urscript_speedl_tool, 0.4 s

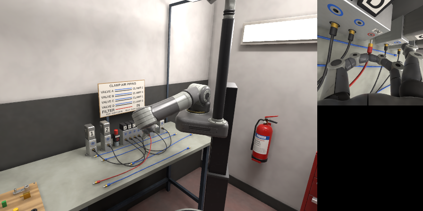R -77 638 1425, -5 71 70, 58 -55 60, 0, tips 0 -14 159, 30 95 177, 0 4 161, -30 95 176. Base. Camera 720, 1 27 96, 100 -2 0

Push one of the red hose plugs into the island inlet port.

speedl(in_tool([0.004, -0.002, 0.004, -0.18, -0.01, -0.24]), a=5)
rq_move(255)
set_thumb([0.000, 0.000, 0.000])
set_index([0.000, 0.000, 0.000])
set_middle([0.000, 0.000, 0.000])
set_ring([0.000, 0.000, 0.000])
set_base([0.000, 0.000, 0.000])
